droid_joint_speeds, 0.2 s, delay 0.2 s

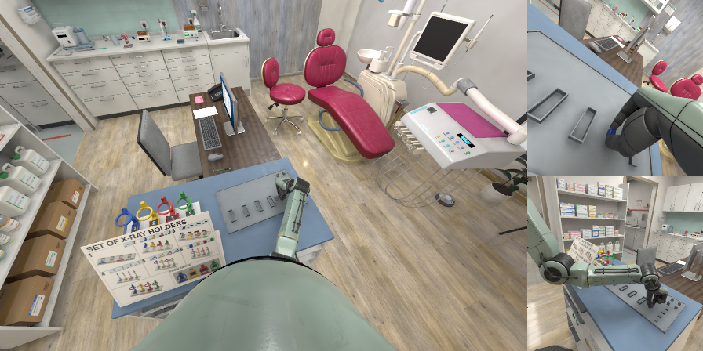R joints 15 19 76 22 -65 -39, 685 -76 26, 0 0 -100, 94 33 0, 2, tips 20 41 149, 21 71 150, 8 53 89, -13 49 79. Torso joints 769. Base. Camera 107 2 895, 64 2 -77, 3 -100 0

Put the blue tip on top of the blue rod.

[-0.04, -0.03, 0.31, -0.06, -0.25, 0.15, 1.00, 0.000, 0.000, 0.000, 0.000, 0.000, 0.000, 0.000, 0.001, -0.016, 0.000, 0.000, -0.007, 0.000, 0.000, 0.000, 0.00]
